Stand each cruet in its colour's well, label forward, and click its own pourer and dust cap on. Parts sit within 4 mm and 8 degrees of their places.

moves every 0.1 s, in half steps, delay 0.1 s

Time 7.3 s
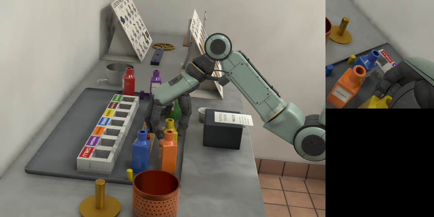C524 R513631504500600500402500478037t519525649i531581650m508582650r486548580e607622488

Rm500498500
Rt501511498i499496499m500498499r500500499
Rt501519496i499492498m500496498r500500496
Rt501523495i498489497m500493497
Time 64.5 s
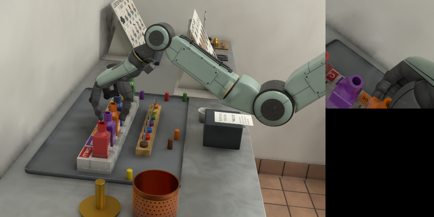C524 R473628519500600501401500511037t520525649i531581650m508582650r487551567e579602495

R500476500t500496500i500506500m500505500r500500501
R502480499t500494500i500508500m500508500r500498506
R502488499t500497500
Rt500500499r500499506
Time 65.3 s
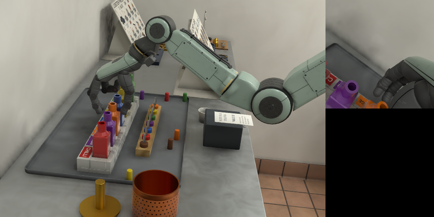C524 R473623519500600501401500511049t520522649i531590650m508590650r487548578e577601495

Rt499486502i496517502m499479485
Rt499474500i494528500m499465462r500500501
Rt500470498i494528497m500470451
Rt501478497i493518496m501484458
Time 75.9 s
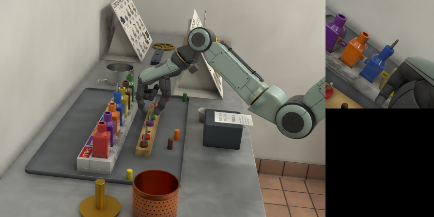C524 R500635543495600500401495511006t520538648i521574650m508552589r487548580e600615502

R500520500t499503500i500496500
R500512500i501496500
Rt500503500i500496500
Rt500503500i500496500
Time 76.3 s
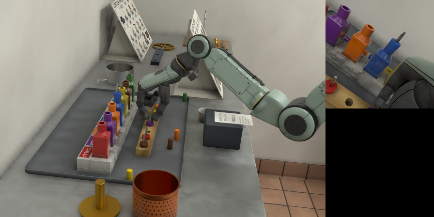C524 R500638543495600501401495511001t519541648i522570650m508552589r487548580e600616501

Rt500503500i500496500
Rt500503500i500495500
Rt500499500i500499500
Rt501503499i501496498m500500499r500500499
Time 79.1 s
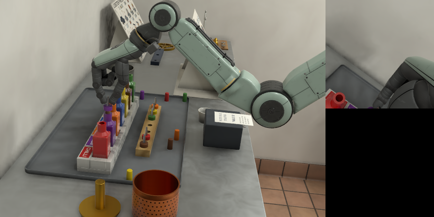C524 R471611504495600501401495511000t519544648i522566650m508553581r487550572e576601489

R500518500
R500524500
R500528500t501503499r500500501
R502534499t502504500i501496499r499500500
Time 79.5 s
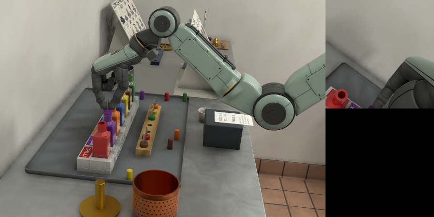C524 R471613504494600501401494511000t519544648i522566650m508553581r487550572e577603488

R500534500t501504499i501494498m500500499r500500499
Rt501505499i501493498m500500497r500501498
Rt501505498i501492497r500501497
Rt501507498i501491497m500500497r500501497
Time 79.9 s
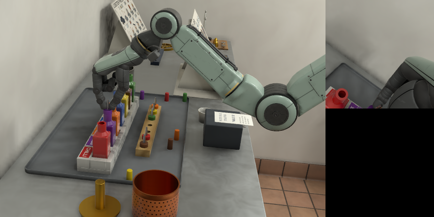C524 R472614504493600501401493511000t519545648i522566650m508553580r486550571e577603488

R499530498t501505499i501494498
R499516498t500502500i500498500m500500501r500500501
R499502498t500499500i500501500
R497500500
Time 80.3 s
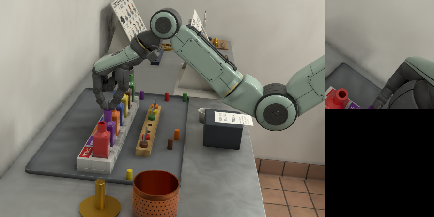C524 R472613504494600501401494511000t519545648i522566650m508553578r486551569e577603488

R500496500t500499500i500501500
R502480499t500499500i500502500
R503462500t500497500i499504500
R521444504t501493501i499509500m500500502r500499503
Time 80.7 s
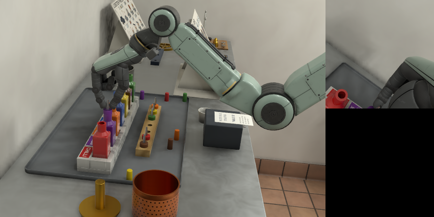C524 R471610504494600501401494511000t518543648i522568650m508553579r486551570e575601489

R544442509t501492501m500501504r500498506
R571480515t501495501i499506500m499502505r500499506
R589530516m500500503r500499506
R585570514m500500503
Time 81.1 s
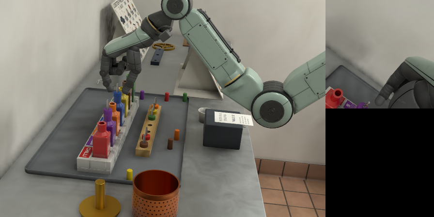C524 R483604506494600501401494511011t519536649i521577650m508555584r486549576e582607490

R568588514
R544594509m500500503
R522588503r500500501
R508568501
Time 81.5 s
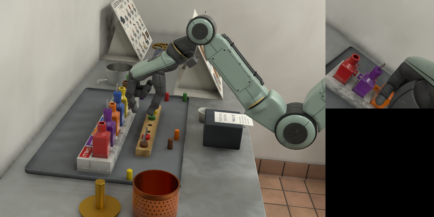C524 R496622508494600501401494511011t519535649i521577650m508554587r486549579e597618488

R503544500m500499501
R500522500m500499501
hold
Rm499499502
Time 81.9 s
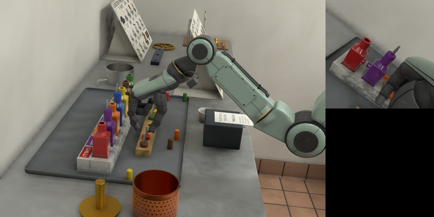C524 R497631509495600501401495511011t519535649i521577650m508553588r486549580e600619487

hold
R500500500t500502500i500499500m500500501
R500512500t500506500i501495500
R500526500
R500530500t500505500i501495500
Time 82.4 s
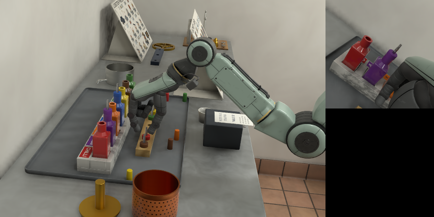C524 R497633509495600501401495511004t520540649i521573650m508553590r486549580e601620487

R500528500t500505500i500495500
R501522502t500505500i500496500
R501512502t500505500i500495500
R500504500t500505500i501495500
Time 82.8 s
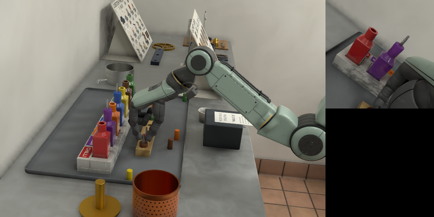C524 R497638509495600501401495511000t520545649i522569650m508553590r486549580e603621486

Rt500501500i500499500
Rt500505498i500496498m500500499r500500499
Rt501509496i501493497m500499496r500500496
Rt501510497i502492497
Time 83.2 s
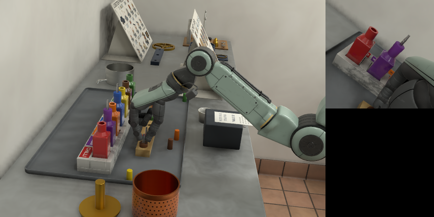C524 R497638509495600501401495511000t520546649i522568650m508553589r486549579e603621486

Rt501509497i502491497m500500496r500500496
R500496500m500500496r500500497
R500476500m500500496r500500497
R498448504m500500496r500501497
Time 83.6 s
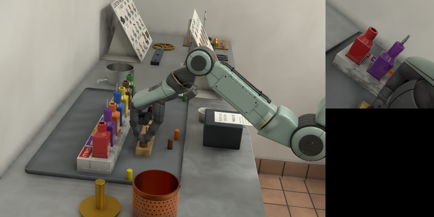C524 R497636509495600501401495511000t520547648i522567650m508552583r486549574e602621486

R490422527
R482408556i501492497m500500496r500501497
R475414584
R469430603m500500497r500501497
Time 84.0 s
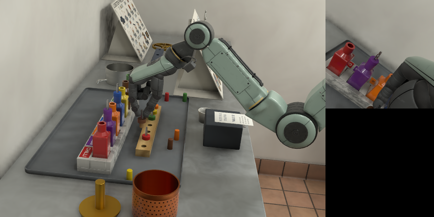C524 R493618520494600501401494511000t520547648i522567650m508552579r486550570e591612495

R465442611m500501498r500501497
R463448615
R463450615
R465454614m500501499r500501500
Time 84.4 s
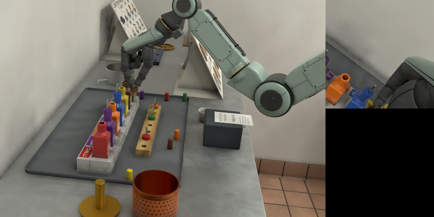C524 R485606545495600500401495511000t520547648i522567650m508553577r486551567e580597511

R467468612
R468486601
R479510566
R490528530
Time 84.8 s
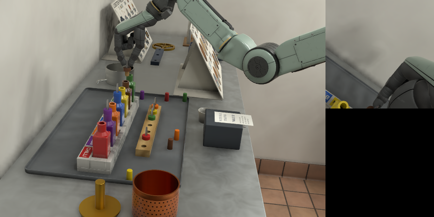C524 R479602566496600500401496510000t520547648i522567650m508554576r486552568e575583523

R496524508
hold
hold
hold
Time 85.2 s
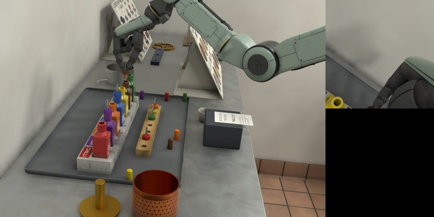C524 R478605567495600501401495511000t520547648i522567650m508554576r486552568e576584523

R502512499t502508498
R503520500
R503524500
R501522502
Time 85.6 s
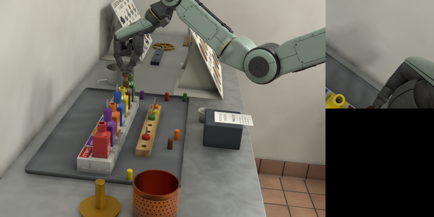C524 R479609567495600501401495511000t520547649i522567650m508554576r486552568e577585522

R500516500
R502512499
R502518499
R500524500
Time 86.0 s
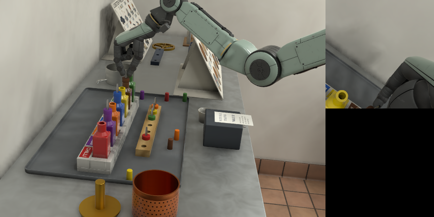C524 R479612567494600501401494511000t520547649i522567650m508554576r486552568e578587521

R502532499
R500538500
R500536500t501508498
hold
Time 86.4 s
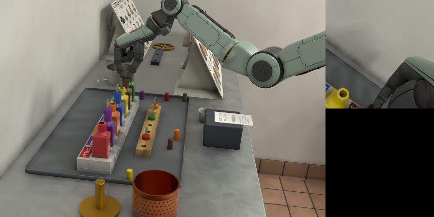C524 R479613567493600501401493511000t520548648i522568650m508554576r486552568e578587521

hold
hold
R499516498t501505498i501493498
R499502498t500502499i500498499
